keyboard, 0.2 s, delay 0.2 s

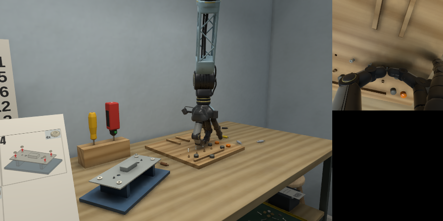R 155 322 1010, 0 100 0, 58 0 81, 1, tips 0 -15 158, 30 117 163, 0 10 160, -30 118 163. Camera 349, 0 17 99, 100 2 0

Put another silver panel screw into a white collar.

> r13 x1 ring 0 -1 1
